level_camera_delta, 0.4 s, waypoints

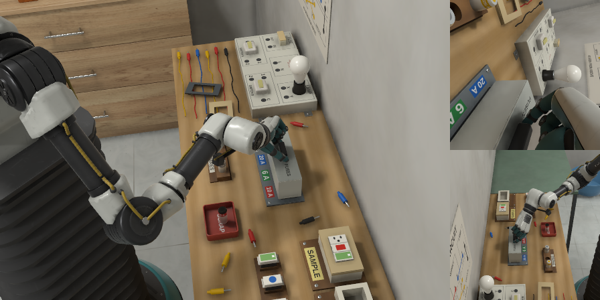R 76 997 1004, 60 80 7, -12 0 99, 29, tips 15 17 124, 15 76 125, 7 45 62, -10 43 56, -22 42 51. Base. Camera 1093, -5 70 71, 100 7 0

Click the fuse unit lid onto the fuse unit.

R500506500500500500485t501524495i503476494m500500500r500499500l501500500 B500500500
